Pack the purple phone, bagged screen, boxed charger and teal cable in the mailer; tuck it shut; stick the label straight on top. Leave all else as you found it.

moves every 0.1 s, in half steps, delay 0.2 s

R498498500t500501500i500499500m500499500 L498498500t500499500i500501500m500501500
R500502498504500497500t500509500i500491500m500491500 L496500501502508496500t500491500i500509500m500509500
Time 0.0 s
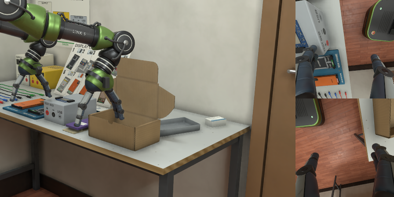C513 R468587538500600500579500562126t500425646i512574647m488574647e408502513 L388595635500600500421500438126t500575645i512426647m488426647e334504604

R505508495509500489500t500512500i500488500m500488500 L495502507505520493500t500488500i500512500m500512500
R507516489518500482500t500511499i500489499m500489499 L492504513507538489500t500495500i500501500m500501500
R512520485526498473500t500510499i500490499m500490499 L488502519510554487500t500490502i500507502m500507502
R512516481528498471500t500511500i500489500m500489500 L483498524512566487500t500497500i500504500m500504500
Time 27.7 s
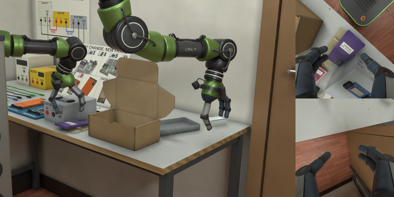C513 R563595569522594526566466567068t500457645i512542646m488542646e487522525 L428603620516599500403516516083t500551646i512450647m488450647e362528577

L495514491507566521500
L495518493504554517500
L497514496503538510500
hold
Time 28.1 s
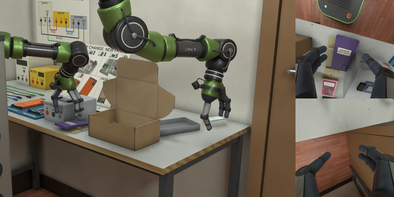C513 R563595569522594526566466567068t500457645i512542646m488542646e487522525 L427605618503600500416502554087t500553646i512448647m488449647e362528579

hold
hold
L498502498
L498516498
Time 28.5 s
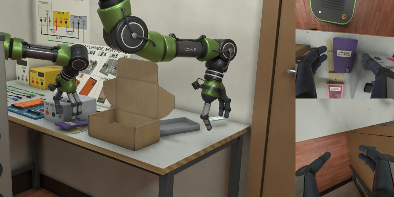C513 R563595569522594526566466567068t500457645i512542646m488542646e487522525 L427607618499600501423499564087t500553646i512448647m488449647e362528580

L498530498
L498542500
L498544500
L498538500
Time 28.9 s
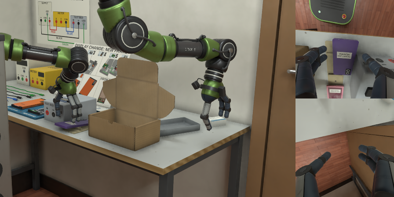C513 R563595569522594526566466567068t500457645i512542646m488542646e487522525 L427610617499600501423499564087t500553646i512448647m488449647e362528580

L498530498
L498518498
hold
L498502500
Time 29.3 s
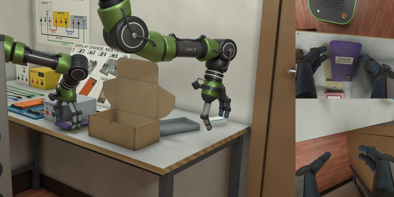C513 R563595569522594526566466567068t500457645i512542646m488542646e487522525 L427616617499600501423499564087t500553646i512448647m488449647e364529581

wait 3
Lt500497500i500503500m500504500
Lt500496500i500504500
Lt500496500m500505500
Lt500496500i500504500m500505500
Lt500496500i500504500m500505500
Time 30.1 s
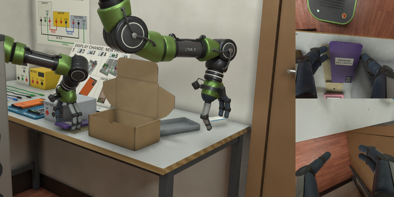C513 R563595569522594526566466567068t500457645i512542646m488542646e487522525 L427617617499600501423499564083t500551646i512450647m488451647e364529581

Lt500496500i500504500m500505500
Lt500496500i500504500m500505500
Lt500495500i500505500m500505500
Lm500499500
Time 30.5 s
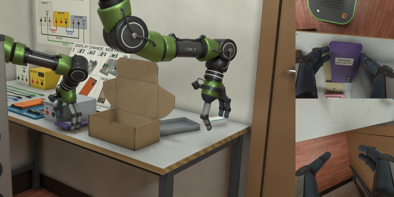C513 R563595569522594526566466567068t500457645i512542646m488542646e487522525 L427617617499600501423499564072t500546646i512455647m488457647e364529581

Lt500501500i500505500m500499500
Lt500490499i500507499m500508499
Lt500479496i500515498m500517498
Lt500470493i500521496m500523496
Li500522496
Lt500471494i500524496m500524496
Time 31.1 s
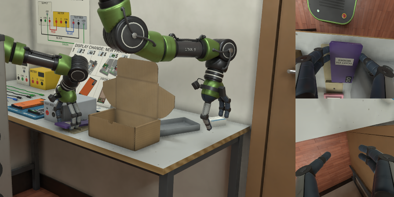C513 R563595569522594526566466567068t500457645i512542646m488542646e487522525 L427617617499600501423499564067t500543645i512459647m488459646e364529581

L498492498
L498484498
L499474496
L499468496
L501464494
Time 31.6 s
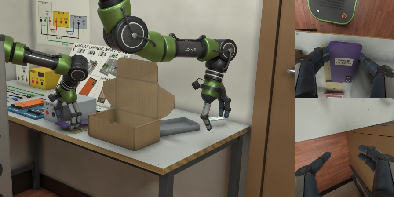C513 R563595569522594526566466567068t500457645i512542646m488542646e487522525 L427616617499600501423499564066t500541645i512459647m488459646e364529581

L503466494
L502476496
L500486498
hold
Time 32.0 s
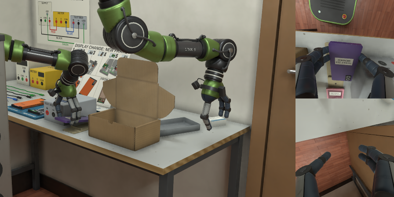C513 R563595569522594526566466567068t500457645i512542646m488542646e487522525 L427611617499600501423499564066t500541645i512459647m488458647e362528581

hold
hold
L497480490499510496500
L497460479499522492500
L498440471500534488500
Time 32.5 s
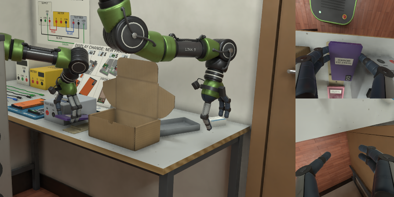C513 R563595569522594526566466567068t500457645i512542646m488542646e487522525 L427609616499600501423499564066t500541645i512459647m488458647e362528580

L500430468500540488500
L508428469501544488500
L520432470503546490500
L534442472505548495500
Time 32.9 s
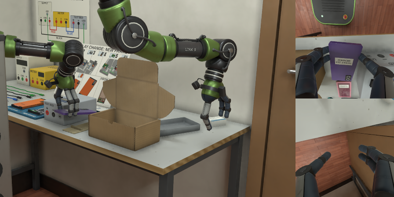C513 R563595569522594527566466567068t500457645i512542646m488542646e487522525 L427601613504600500434503575066t500541645i512459647m488458647e354527580

L546452473502548496500
L555466477502548498500
L561478477500548498500
L565490478500548500500
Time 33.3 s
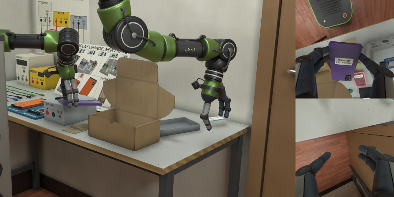C513 R563595569522594526566466567068t500457645i512542646m488542646e487522525 L432591608508600500457504590066t500541645i512459647m488458647e350526581

L565496480498548500500
L565502482498546500500
L563506482496546500500
L563508484496548498500
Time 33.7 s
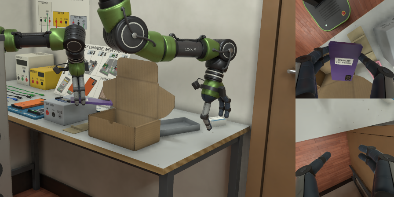C513 R563595569522594526566466567068t500457645i512542646m488542646e487522525 L444589604507600497487504599066t500541645i512459647m488458647e358528584

L560510485496548498500
L558510487499548496500
L558510489499546494500
L556510491501546492500
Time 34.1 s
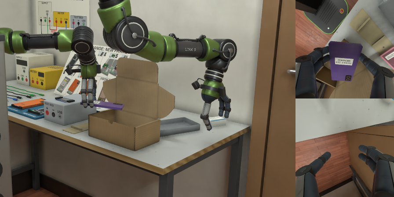C513 R563595569522594526566466567068t500457645i512542646m488542646e487522525 L455591602506600493514506599066t500541645i512459647m488458647e364529584

L555510493501546492500
L555510493501546490500
L553510495503546490500
L547512496503542488500
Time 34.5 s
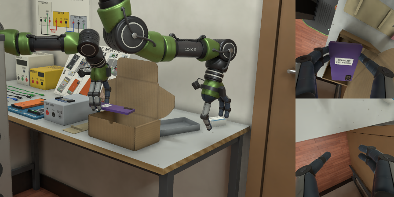C513 R563595569522594526566466567068t500457645i512542646m488542646e487522525 L464593600506599492537505593066t500541645i512459647m488458647e367529584

L536512499503534488500
L522508499501522490500
L510504499501512494500
hold
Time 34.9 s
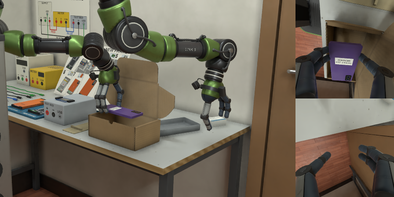C513 R563595569522594526566466567068t500457645i512542646m488542646e487522525 L472595600509599492559501581066t500541645i512459647m488458647e371529584

hold
hold
L498524500
L498550502
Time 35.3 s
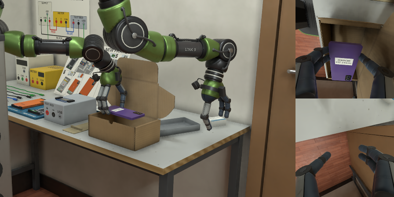C513 R563595569522594527566466567068t500457645i512542646m488542646e487522525 L474596600511599491563500577066t500541645i512459647m488458647e371529584

L500574504
L503582506
L503578506
L501570506
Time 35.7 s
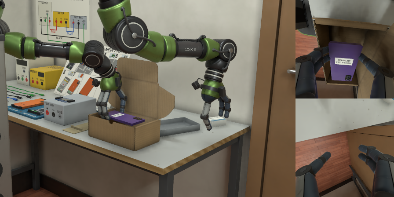C513 R563595569522594527566466567068t500457645i512542646m488542646e487522525 L474602600511599491563500578066t500541645i512459647m488458647e372529584

L501556504
L500546502
L498530500
hold
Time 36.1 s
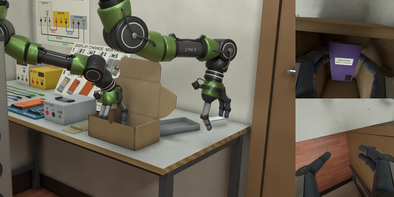C513 R563595569522594527566466567068t500457645i512542646m488542646e487522525 L475615601511599492563500578066t500541645i512459647m488459647e377529585

L498504500498500500500
hold
hold
hold
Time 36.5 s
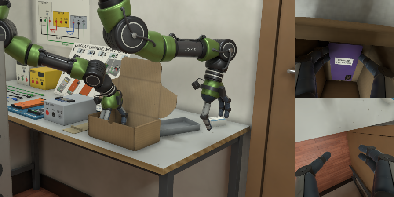C513 R563595569522594527566466567068t500457645i512542646m488542646e487522525 L475618601511599491563500578066t500541645i512459646m488459647e378529585

Lt500485498i500512499m500513499
Lt500501500i500501500m500501500
Lt500501500i500499500m500499500
Lt500502500i500497501m500497500
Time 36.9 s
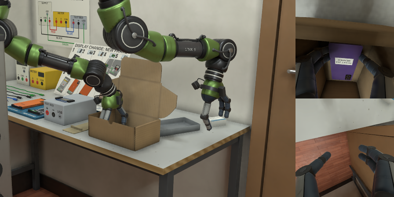C513 R563595569522594527566466567068t500457645i512542646m488542646e487522525 L475618601511599491563500578067t500543645i512458646m488458647e378529585

Lt500503500i500495501m500496500
Lm500496500
Lt500503500i500494501m500496500
Lt500503499i500493500m500496499
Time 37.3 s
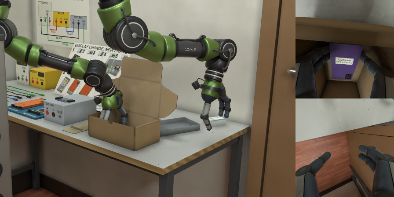C513 R563595569522594527566466567068t500457645i512542646m488542646e487522525 L475618601511599491563500577071t500545646i512458646m488456647e378529585

Li500491500m500496499
Lt500504499
Li500490501
Li500489501m500496500
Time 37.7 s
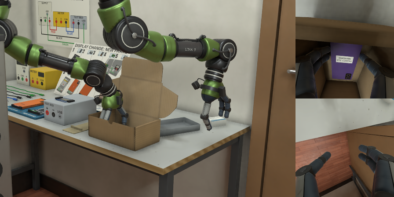C513 R563595569522594527566466567068t500457645i512542646m488542646e487522525 L475618601511599491563500578073t500545645i512457646m488454647e379529585

Lt500504499i500489501
Lt500504499i500489500
Lt500504499i500490500m500497499
Lt500504499
L496502500t500504499
L496500500
L496486500
L496464500
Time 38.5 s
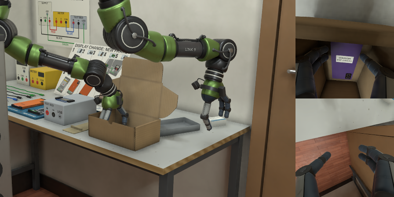C513 R563595569522594527566466567068t500457645i512542646m488542646e487522525 L475618601511599491563500578077t500547645i512452647m488452647e379529585

L498430500m500498500
L498398500
L496386500t500500501i500501500m500501500
L494394499t500499501i500503500m500502500
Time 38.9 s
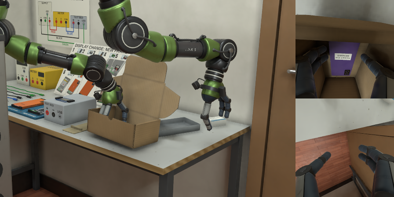C513 R563595569522594526566466567068t500457645i512542646m488542646e487522525 L475611601511599491563500578082t500549644i512447647m488452647e376529585

L481418506498494500500
L459448519496484500500i500504499
L431468536494472499500i500504499
L403476552494460499500t500497500i500501500m500502500
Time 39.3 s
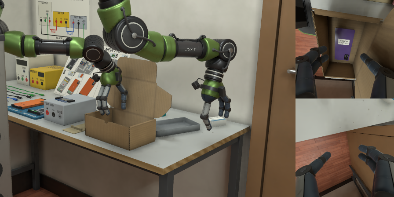C513 R563595569522594527566466567068t500457645i512542646m488542646e487522525 L474595601512599491562500579080t500548645i512449647m488453647e371529584

L387476566494450499500t500499500i500502500m500501500
L384472576496442498500
L390472587498436500500t500501500
L401476598500430500500
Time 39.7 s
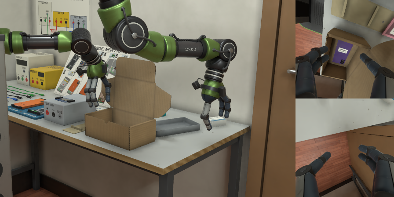C513 R563595569522594527566466567068t500457645i512542646m488542646e487522525 L456590612516598490538503592076t500546645i512453646m488454647e357528580

L422484611502428502500
L446496624503428504500
L477508632505430507500
L507520634505432509500
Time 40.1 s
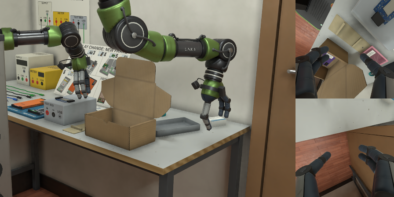C513 R563595569522594527566466567068t500457645i512542646m488542646e487522525 L443587627518598496504504600076t500547645i512453646m488454647e353526575

L538528630503436508500
L564532621501442506500
L586534605501444504500
L602536587502444502500
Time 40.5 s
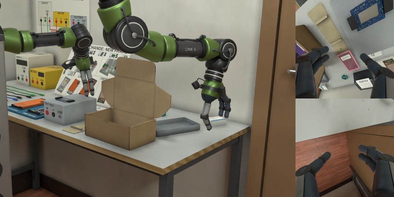C513 R563595569522594526566466567068t500457645i512542646m488542646e487522525 L446591651514599504463502593076t500547645i512454646m488454647e374529583

L609540560502444500500
L611548532504446499500
L594552506506452497500
L566554490506462497500
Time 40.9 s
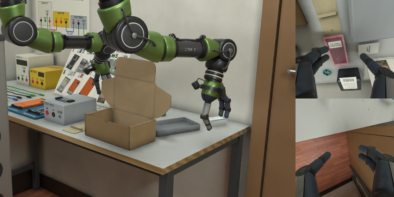C513 R563595569522594526566466567068t500457645i512542646m488542646e487522525 L461597663512599508438501579076t500547645i512454646m488454647e391527596

L536544484504474497500
L516528488
hold
hold
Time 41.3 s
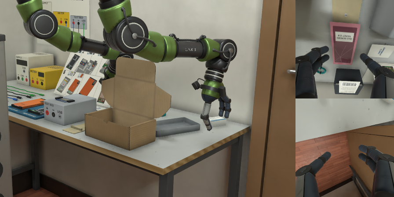C513 R563595569522594526566466567068t500457645i512542646m488542646e487522525 L472606662511599513423500564076t500547645i512454646m488454647e408522603

hold
hold
L496504498493500505500t500508500i500492500m500492500
L493512495487500510500t500510500i500490500m500490500
L495532495487500510500i500492500
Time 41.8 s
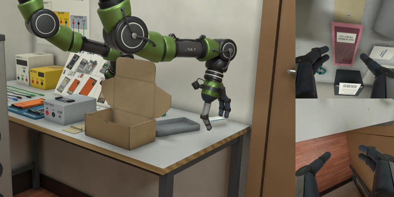C513 R563595569522594526566466567068t500457645i512542646m488542646e487522525 L472607662511598513422500563076t500547645i512454646m488454647e409521604

L495550495
L496556498
L496548498
L496528498500500500500
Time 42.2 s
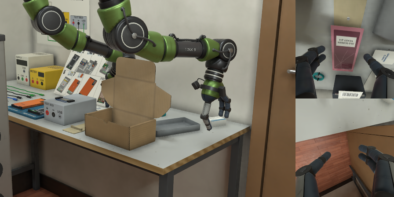C513 R563595569522594527566466567068t500457645i512542646m488542646e487522525 L472612661506600507422500563095t500557645i512445646m488445647e415518607

L496512498
hold
hold
hold
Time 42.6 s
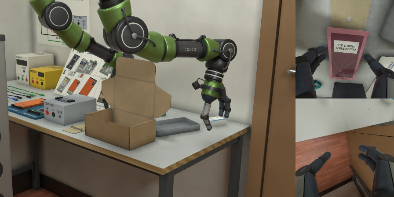C513 R563595569522594526566466567068t500457645i512542646m488542646e487522525 L472618661506600507422500563095t500557645i512444646m488444647e419514610

Lt500495500i500505500m500504500
Lm500505500
Lt500494500i500505500m500505500
Lt500494500i500505500m500505500
Lt500494500i500505500m500505500
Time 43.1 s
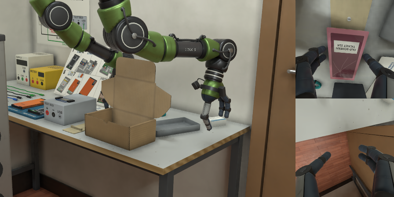C513 R563595569522594527566466567068t500457645i512542646m488542646e487522525 L472618661506600507422500563089t500553645i512448646m488447647e419514610

Lt500494500i500505500m500505500
Lt500495500i500505500m500505500
Lt500499500i500501500m500501500
Lt500493500i500506500m500505500
